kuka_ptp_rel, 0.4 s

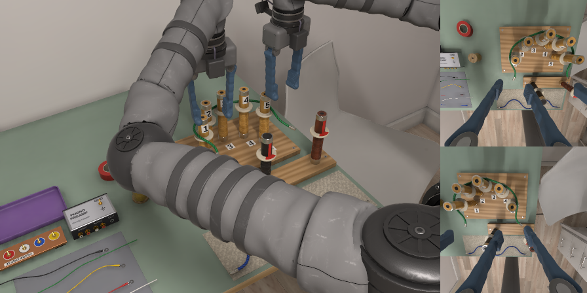R joints 89 6 -78 64 127 -124 88, 612 10 217, 0 0 -100, 22 -98 0, 50. L joints 82 32 -69 83 131 -134 91, 603 192 218, 0 0 -100, -13 -99 0, 50. Camera -112 518 819, 67 -32 -66, -46 -89 -3

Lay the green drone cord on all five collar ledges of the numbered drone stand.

END
